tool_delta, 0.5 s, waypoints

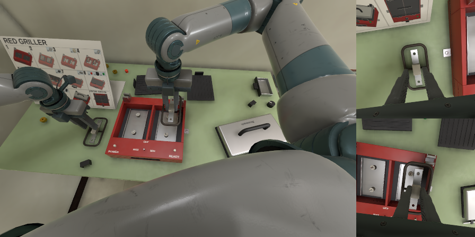R -24 438 295, 1 100 1, 100 0 -6, 21. L -381 535 259, 1 100 0, 100 -1 -8, 35. Base. Camera 588, 0 87 49, 100 0 0

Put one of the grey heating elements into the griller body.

R479474560501499502491 L500500500500500500500 B500500500
